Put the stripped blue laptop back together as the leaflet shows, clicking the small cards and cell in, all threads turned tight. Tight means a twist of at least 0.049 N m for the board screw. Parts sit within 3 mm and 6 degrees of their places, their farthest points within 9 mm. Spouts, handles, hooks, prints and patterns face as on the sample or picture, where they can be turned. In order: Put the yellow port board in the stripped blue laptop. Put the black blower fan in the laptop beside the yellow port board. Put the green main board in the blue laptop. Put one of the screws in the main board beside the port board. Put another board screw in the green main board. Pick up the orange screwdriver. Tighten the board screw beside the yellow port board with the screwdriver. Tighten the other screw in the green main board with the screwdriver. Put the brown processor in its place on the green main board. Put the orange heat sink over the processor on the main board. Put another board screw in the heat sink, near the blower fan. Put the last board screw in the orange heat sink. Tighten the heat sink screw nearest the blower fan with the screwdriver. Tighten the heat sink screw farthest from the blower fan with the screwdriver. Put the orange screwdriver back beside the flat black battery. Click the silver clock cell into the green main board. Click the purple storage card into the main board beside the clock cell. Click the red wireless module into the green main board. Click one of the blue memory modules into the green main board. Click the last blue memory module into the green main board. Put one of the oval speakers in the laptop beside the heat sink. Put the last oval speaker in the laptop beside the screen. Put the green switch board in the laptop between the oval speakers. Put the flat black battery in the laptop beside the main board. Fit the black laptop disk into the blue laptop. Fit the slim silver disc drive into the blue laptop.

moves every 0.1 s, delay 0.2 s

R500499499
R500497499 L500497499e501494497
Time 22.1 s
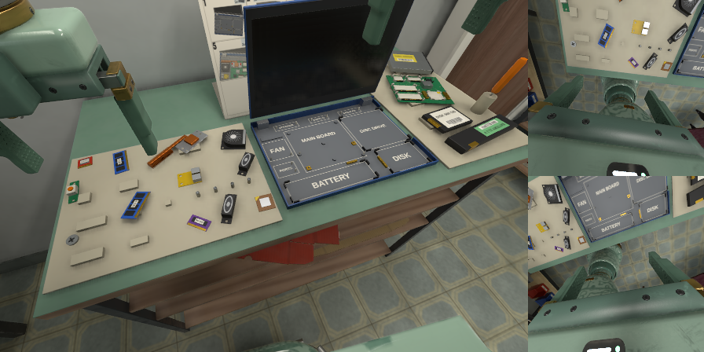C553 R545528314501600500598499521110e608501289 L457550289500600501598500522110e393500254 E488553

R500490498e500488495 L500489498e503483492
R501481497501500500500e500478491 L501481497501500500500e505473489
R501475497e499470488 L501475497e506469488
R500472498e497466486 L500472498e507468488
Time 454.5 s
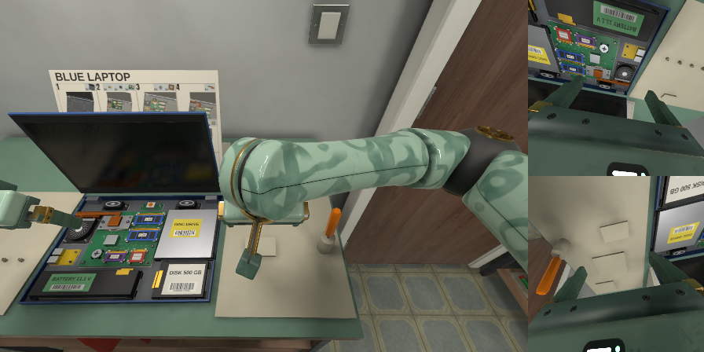C547 R502599305500594534400501497110e573556303 L400598303499594535400500498110e365537222 E499547

done
